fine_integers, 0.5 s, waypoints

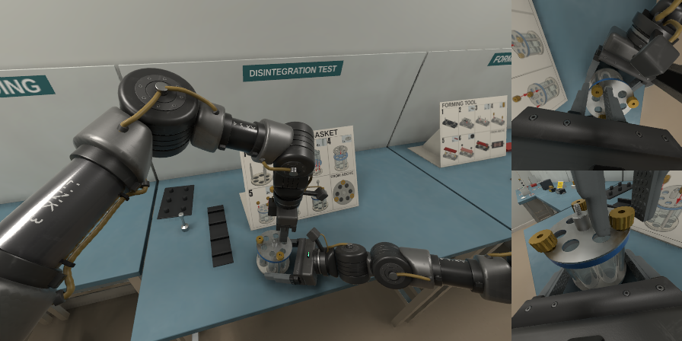R 479 -16 16, 21 90 -39, 97 -22 0, 95. L 511 -37 99, 0 0 -100, -100 1 0, 28. Base. Camera 137 8 584, 80 7 -59, 9 -100 0
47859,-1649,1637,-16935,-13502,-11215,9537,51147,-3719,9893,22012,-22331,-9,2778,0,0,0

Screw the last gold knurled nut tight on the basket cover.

47835,-1636,1634,-16942,-13500,-11208,8547,51097,-3806,9872,30895,-5468,-54,2778,2,0,-5
